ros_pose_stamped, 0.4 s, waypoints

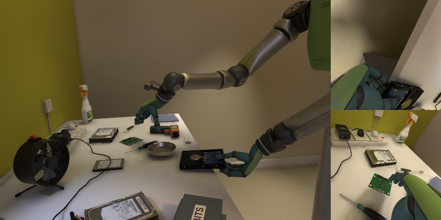R 720 -275 85, 19 9 -98, 44 -90 0, 96, tips 15 -27 114, 21 119 116, 4 121 116, -13 121 113, -29 117 92. L 530 -12 15, 78 -62 -6, -5 -16 99, 9, tips 17 -29 126, 23 -56 122, 3 -52 118, -12 -48 116, -28 -59 109. Camera 878 607 373, -25 -94 -24, -96 27 -4
right_pose: {position: {x: 0.7196, y: -0.2749, z: 0.0847}, orientation: {x: -0.968, y: -0.226, z: -0.106, w: 0.024}}
right_gripper: {position: 0.0960}
right_thumb: {thumb_x: 0.0148, thumb_y: -0.0271, thumb_z: 0.1138}
right_index: {index_x: 0.0213, index_y: 0.1186, index_z: 0.1164}
right_middle: {middle_x: 0.0038, middle_y: 0.1208, middle_z: 0.1160}
right_ring: {ring_x: -0.0127, ring_y: 0.1209, ring_z: 0.1130}
right_little: {little_x: -0.0288, little_y: 0.1171, little_z: 0.0924}
left_pose: {position: {x: 0.5305, y: -0.0117, z: 0.0154}, orientation: {x: 0.679, y: 0.265, z: 0.346, w: 0.590}}
left_gripper: {position: 0.0094}
left_thumb: {thumb_x: 0.0174, thumb_y: -0.0293, thumb_z: 0.1260}
left_index: {index_x: 0.0230, index_y: -0.0556, index_z: 0.1221}
left_middle: {middle_x: 0.0034, middle_y: -0.0516, middle_z: 0.1182}
left_ring: {ring_x: -0.0116, ring_y: -0.0475, ring_z: 0.1162}
left_little: {little_x: -0.0280, little_y: -0.0591, little_z: 0.1090}

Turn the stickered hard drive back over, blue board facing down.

right_pose: {position: {x: 0.7195, y: -0.2748, z: 0.0849}, orientation: {x: -0.968, y: -0.226, z: -0.106, w: 0.023}}
right_thumb: {thumb_x: 0.0149, thumb_y: -0.0253, thumb_z: 0.1158}
right_index: {index_x: 0.0212, index_y: 0.1126, index_z: 0.1201}
right_middle: {middle_x: 0.0039, middle_y: 0.1152, middle_z: 0.1197}
right_ring: {ring_x: -0.0128, ring_y: 0.1169, ring_z: 0.1159}
right_little: {little_x: -0.0285, little_y: 0.1127, little_z: 0.0966}
left_pose: {position: {x: 0.5332, y: -0.0088, z: 0.0543}, orientation: {x: 0.612, y: 0.377, z: 0.237, w: 0.654}}
left_gripper: {position: 0.0000}
left_thumb: {thumb_x: 0.0166, thumb_y: -0.0661, thumb_z: 0.1109}
left_index: {index_x: 0.0206, index_y: -0.0415, index_z: 0.1150}
left_middle: {middle_x: 0.0054, middle_y: -0.0406, middle_z: 0.1111}
left_ring: {ring_x: -0.0101, ring_y: -0.0386, ring_z: 0.1111}
left_little: {little_x: -0.0279, little_y: -0.0593, little_z: 0.1091}
